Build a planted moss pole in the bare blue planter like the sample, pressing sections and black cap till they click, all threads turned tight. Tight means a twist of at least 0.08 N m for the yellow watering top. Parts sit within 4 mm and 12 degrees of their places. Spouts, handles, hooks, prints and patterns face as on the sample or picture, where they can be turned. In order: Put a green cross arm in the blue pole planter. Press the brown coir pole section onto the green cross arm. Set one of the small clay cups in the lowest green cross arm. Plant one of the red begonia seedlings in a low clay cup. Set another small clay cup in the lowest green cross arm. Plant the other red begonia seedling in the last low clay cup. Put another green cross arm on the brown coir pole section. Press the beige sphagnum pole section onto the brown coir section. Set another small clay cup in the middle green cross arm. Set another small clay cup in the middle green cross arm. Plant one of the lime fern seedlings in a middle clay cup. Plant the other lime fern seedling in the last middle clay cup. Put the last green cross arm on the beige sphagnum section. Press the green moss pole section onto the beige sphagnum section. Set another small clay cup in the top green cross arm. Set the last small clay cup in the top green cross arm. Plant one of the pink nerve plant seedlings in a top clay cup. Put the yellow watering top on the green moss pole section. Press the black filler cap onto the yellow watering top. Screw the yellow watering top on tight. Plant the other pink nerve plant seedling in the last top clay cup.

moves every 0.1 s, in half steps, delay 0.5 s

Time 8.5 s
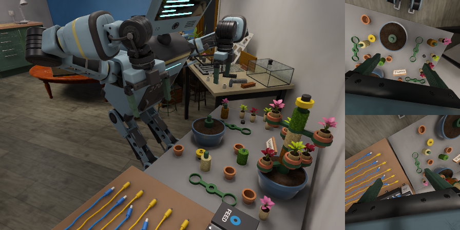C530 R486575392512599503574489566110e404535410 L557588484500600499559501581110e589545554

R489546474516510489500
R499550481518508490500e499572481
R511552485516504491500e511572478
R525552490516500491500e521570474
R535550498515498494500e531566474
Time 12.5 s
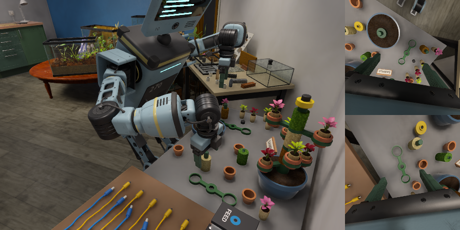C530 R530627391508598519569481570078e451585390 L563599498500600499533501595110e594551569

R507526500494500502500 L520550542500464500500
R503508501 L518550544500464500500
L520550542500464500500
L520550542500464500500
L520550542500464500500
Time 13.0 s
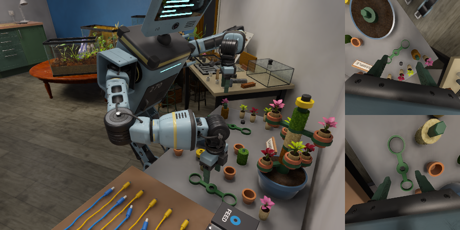C530 R536651392500600503566498575064e459593393 L569612510500600500499500600067e595557582

L520548542500464500500e489520547
L516544537500468500500
L513536530500474500500
L508522519501484502500
hold
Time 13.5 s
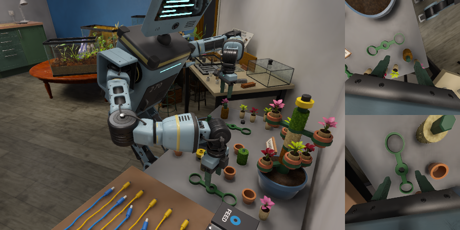C530 R537654393500600500566500575064e461594394 L574626521500600500465500594064e595565596

hold
hold
R497520499
R496540498
R496550498
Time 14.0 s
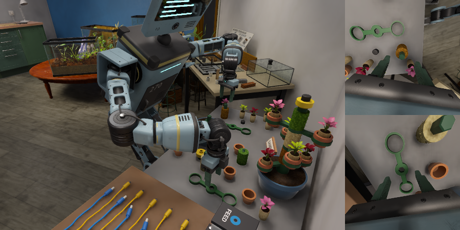C530 R537654393500600500566500575064e461594393 L578636530500600500442500581064e592570605

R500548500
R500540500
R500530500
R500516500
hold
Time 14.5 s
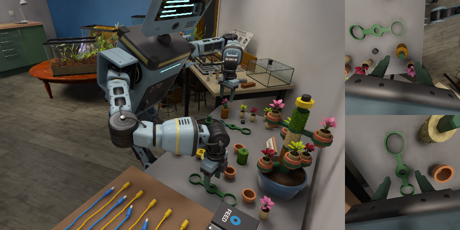C530 R536660392500600500566500575064e460596394 L578636530500600500442500581064e592570605

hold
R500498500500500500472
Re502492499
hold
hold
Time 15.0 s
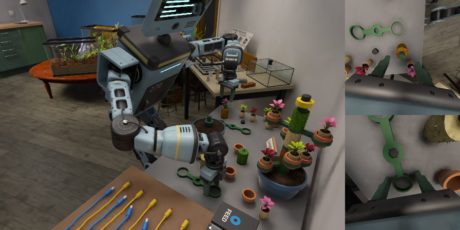C530 R536668392500600500566500575064e461600395 L578636530500600500442500581064e592570605

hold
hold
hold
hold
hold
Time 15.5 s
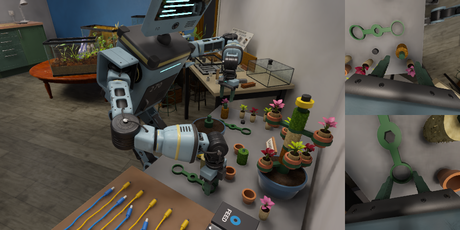C530 R536667392500600500566500575051e461599395 L578636530500600500442500581064e592570605

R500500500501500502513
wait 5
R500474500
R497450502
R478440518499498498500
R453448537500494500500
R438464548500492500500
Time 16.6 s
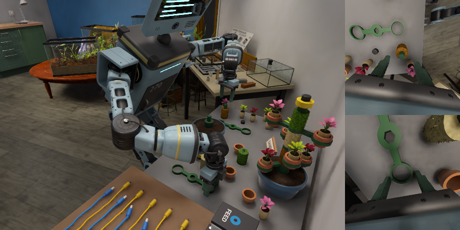C530 R536668392499600500566500575064e461600395 L578636530500600500442500581064e592570605

R434482553500492500500e439486489
R443494544500494500500
R459498533
R478502518
hold
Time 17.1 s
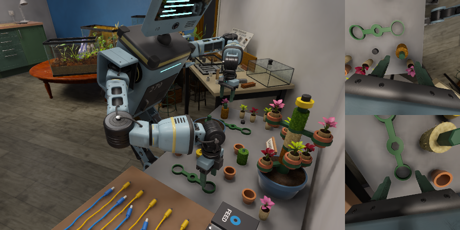C530 R531656396499600500565500576064e455595393 L578636530500600500442500581064e592570605

R500500500
R500500500500498500500
hold
R500500500
R501504502
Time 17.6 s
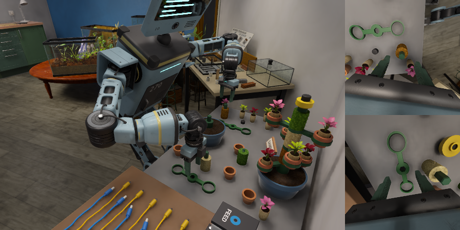C530 R519654406500600499561500579064e444593391 L578636530500600500442500581064e592570605

R501520502501502502500
R501538502501506502500
R501548502
R500550500
R500542500
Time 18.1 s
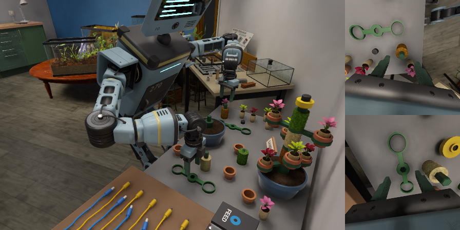C530 R519654406500600499561500579064e444593391 L578636530500600500442500581064e592570605

R500530500
R500514500
R500504500
R500500500
R500500500500502500471
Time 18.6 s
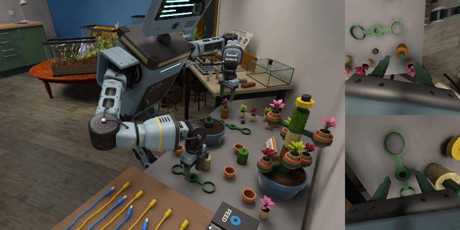C530 R519662407499600500563501578064e445598392 L578636530500600500442500581064e592570605

hold
hold
hold
hold
hold
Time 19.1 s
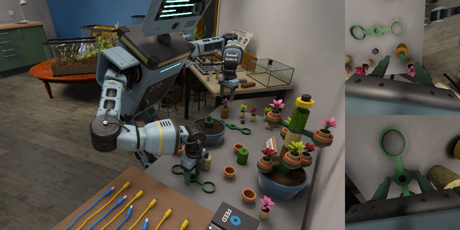C530 R519667407499600500563501578064e445599392 L578636530500600500442500581064e592570605

R499474503
R498444508500502500500e494472492
R494426526502514499500
R489420547502526499500
R489422561500532500500
R493426571501532502500
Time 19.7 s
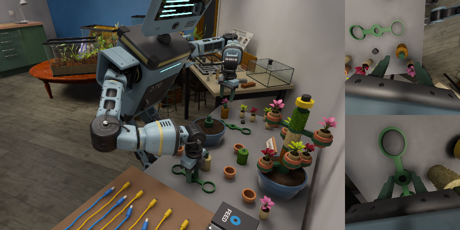C530 R519667407499600500564501577044e445599392 L578636530500600500442500581064e592570605

R497434580501532502500
R499440583500534500500e546484503
R506446586500534500500e557484505
R513450589502532499500e567488509
R521458590503532501500e582490516
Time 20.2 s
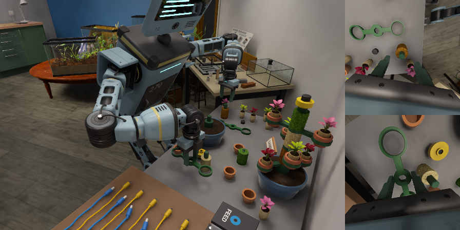C530 R517651414500600500573500568044e444593391 L578636530500600500442500581064e592570605

R528464590501534502500e592488524
R538470590500534500500e596474531
R546476587502534499500e593462536
R551484581502532499500e592474546
R556490573500530500500e585488549
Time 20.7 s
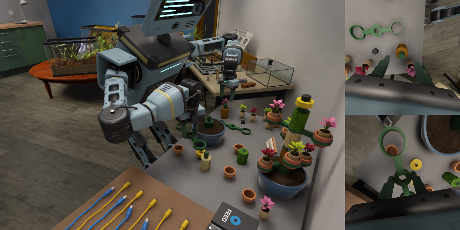C530 R517634436500600500590500543044e458589392 L578636530500600500442500581064e592570605

R550496555500524500500
R539500539502518499500
R521502520
hold
hold
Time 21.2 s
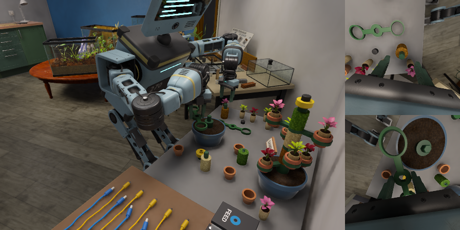C530 R527626460500600500599500513044e483583401 L578636530500600500442500581064e592570605

hold
R520504508 L502522499499500498500
R537508518498502501500 L503548498
R537516518 L503570501
R525520512 L500578500
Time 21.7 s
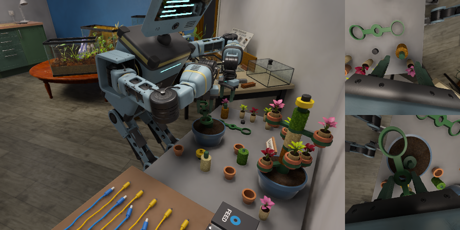C530 R537625471500600500600500497044e494582409 L578636530500600500442500581064e592570605

R512522506 L497574499e505526487
R503520501 L500562500
R500518500 L500546500
R500516500 L500532500
R500510500 L500516500
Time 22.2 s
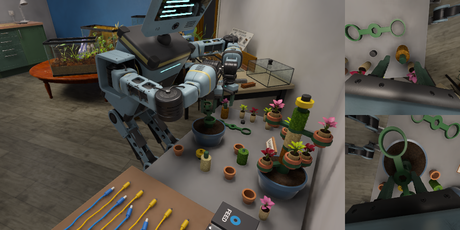C530 R542626473499600500600501496044e498583413 L579643530500600500442500581064e593574604

hold
hold
L500500500500500500464
hold
hold
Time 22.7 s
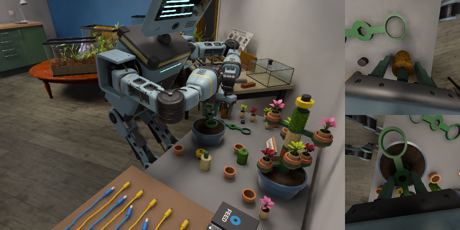C530 R544632474499600500600501496044e499586414 L579660530500600500442500581064e594580601

hold
hold
hold
R500512500
R500522500
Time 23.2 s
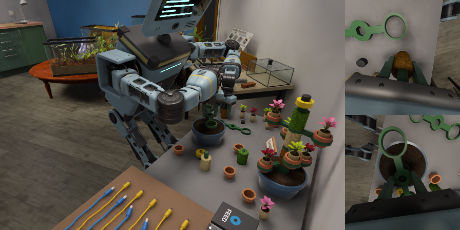C530 R544633474499600500600501496044e499586413 L579661530500600500442500581043e594580601

R500526500
R500524500
R500516500
R500508500500500500514
hold
hold
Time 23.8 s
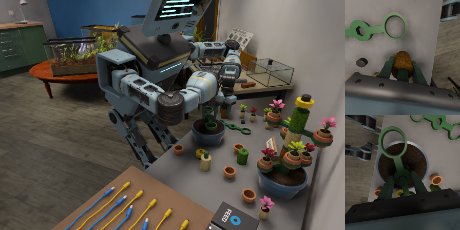C530 R544636474499600500600501496044e499588414 L579661530500600500442500581043e594580601

hold
hold
hold
R496474491 L497472495500498500500
R490452478 L493446490500494500500
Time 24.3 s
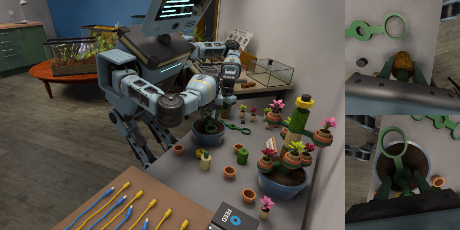C530 R544639474499600500600501496058e498590414 L579661530500600500442500581043e594580601

R476450448e460470460 L489438481502482499500
R464464420e434476443 L483444473502470499500
R457472406e419484439 L482446466500464500500
R455478403e416486446 L481448465500464500500
R456482404e413488451 L479452463500464500500e509472457
R457482403500500500500e410488458 L478452462500462500500
R456484401 L477454460500462500500
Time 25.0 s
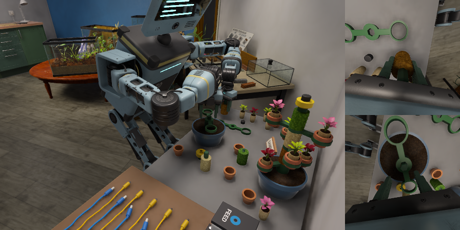C530 R541630466500600500600500496058e494586409 L577651527501600500434500575043e594577600

R456486404 L476456458500464500500
R457488406 L476458458500464500500
R460490411 L475460457500462500500
R466490426 L474462455500462500500
R475494447 L473464453500464500500
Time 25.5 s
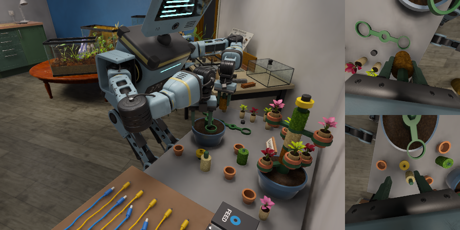C530 R530625443500600500600500496058e471582395 L572639518501600500414501551043e596570590

R488496472 L473468451500464500500e493474441
L473472451500462500500e491474441
L470476450500462500500e488476440
L469478448500464500500e486478441
L469484444498464501500e482480439
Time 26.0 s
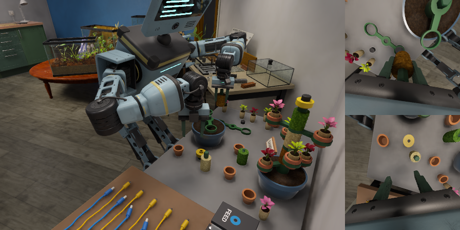C530 R518621417500600501600500496058e449581390 L564626505500600500401500515043e597564576

L469488444497464499500e482484442
L470496450499466498500
L476500458500472500500
L486500476500484500500
hold
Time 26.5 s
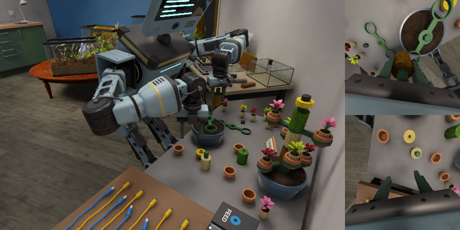C530 R517621415500600500600500496058e447580390 L556619491500600501402500481043e594557559

hold
hold
L486504480
L474510462501498502500
L475518464
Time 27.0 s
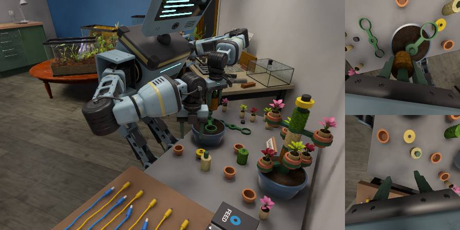C530 R517621415500600500600500496058e447580390 L550618481500600500409500458043e590555546

L484522477498500501500
L493524490
L499522498
L500518500
L500516500
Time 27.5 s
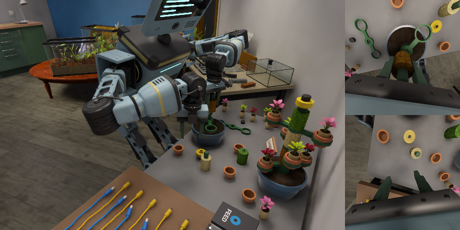C530 R517621415500600500600500496058e447580390 L546620476499600501410500457043e588556542

hold
hold
L500500500
hold
hold
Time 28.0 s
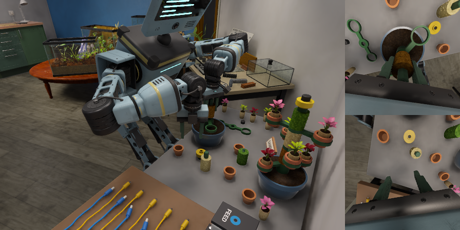C530 R517621415500600500600500496058e447580390 L545625474499600500410499457043e587559538

L500508500
L500516500
L500522500
L500522500
L500520500
L500528500
L501532502
L501534502
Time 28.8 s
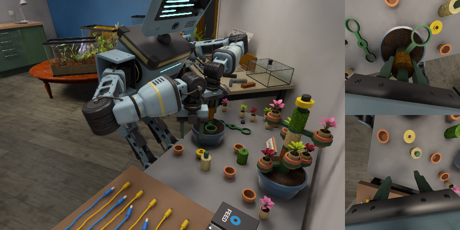C530 R517621415500600500600500496058e447580390 L545628474499600500410499457043e587561537

L500534500
hold
L500524500
L500516500
hold
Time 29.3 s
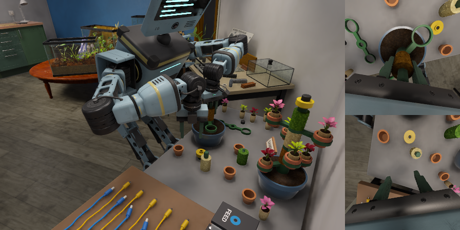C530 R517621416500600500600500496058e447580390 L545629474500600499410499457043e587562537

hold
L500506500e498498497
L500498500e498490501
L500496500e499492503
Re500496500
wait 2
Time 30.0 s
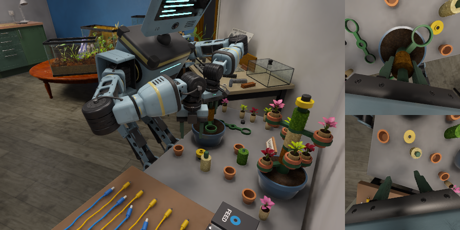C530 R517621415500600500600500496058e447580390 L545629474500600499409499457043e587562537

R498504501500500500500 L500496500501500502515
hold
hold
hold
hold
